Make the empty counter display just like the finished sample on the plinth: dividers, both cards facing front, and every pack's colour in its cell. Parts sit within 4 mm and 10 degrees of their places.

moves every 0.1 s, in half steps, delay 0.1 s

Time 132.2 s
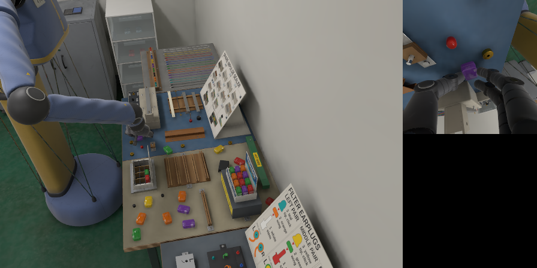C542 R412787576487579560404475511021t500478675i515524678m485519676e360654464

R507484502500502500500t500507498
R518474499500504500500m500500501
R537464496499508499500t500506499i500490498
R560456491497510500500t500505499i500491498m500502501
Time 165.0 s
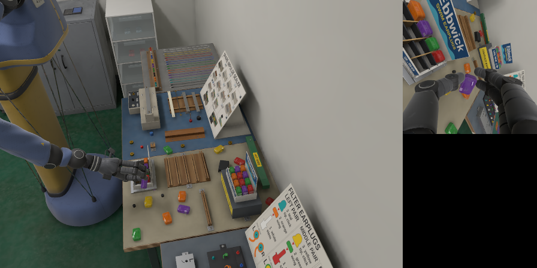C542 R430762482585552509552420472021t500478676i515519677m485524678e303627443

R456518556565528473500t500504499
R467518552559522476500i500501500
R471522545548518481500m500494498
R481516536532512484500t500504499
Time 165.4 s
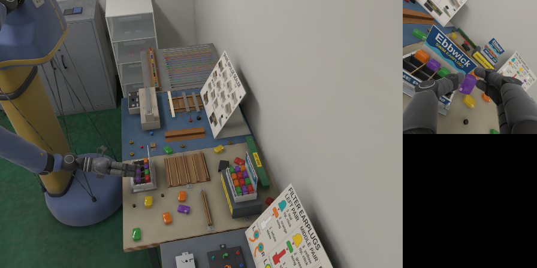C542 R421765494595530509526440424021t500478676i515518677m485524678e308642446

R490512525517506489500t500503499
R495506515509502495500
hold
hold
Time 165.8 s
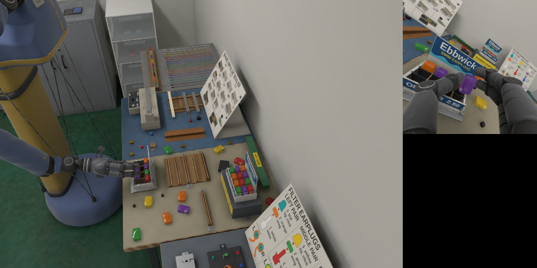C542 R419768498597523509520449416021t500477676i515519677m485524678e310652448

hold
R504504504t500505499
R508512506
R513516505
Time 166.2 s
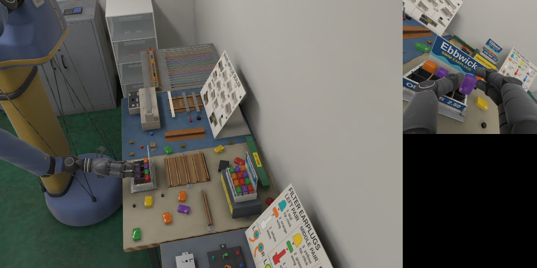C542 R420769499597523509520449416021t500478676i515519677m485524678e310653449

R513516502
R510512502t500503499m500495499
R506510503i500501500
R504506507t500502499
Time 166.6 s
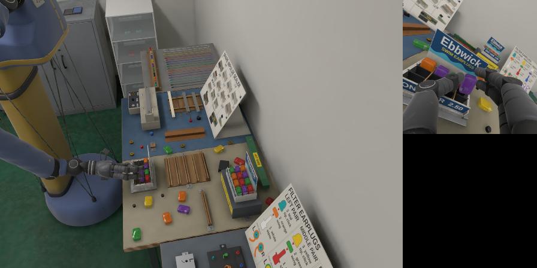C542 R423773499597523509520449416021t500478677i515519677m485524678e312656450

R505502512m500495499
R504502510
R501502504501502499500t500503499m500494498
R496502496511500498500t500504499i500499500
